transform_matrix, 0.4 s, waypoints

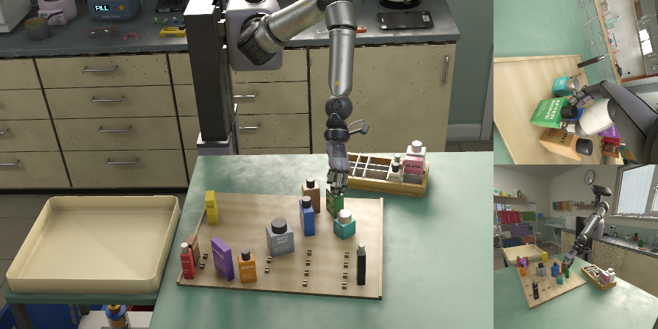R 281 -538 97, -24 -5 -97, 19 -98 0, 30, tips 13 18 104, 20 61 105, 5 61 105, -8 34 55. Base. Camera 268 -1876 1102, -13 81 -57, 99 10 -8
matrix: 0.950 0.194 -0.244 0.281 0.188 -0.981 -0.048 -0.538 -0.248 0.000 -0.969 0.097; gripper: 0.030; thumb: 0.013 0.018 0.104; index: 0.020 0.061 0.105; middle: 0.005 0.061 0.105; ring: -0.008 0.034 0.055
base: 0.000 0.000 0.000

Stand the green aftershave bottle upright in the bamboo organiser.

matrix: 0.950 0.194 -0.243 0.281 0.188 -0.981 -0.048 -0.538 -0.248 0.000 -0.969 0.097; gripper: 0.016; thumb: 0.013 0.025 0.104; index: 0.020 0.052 0.105; middle: 0.005 0.052 0.105
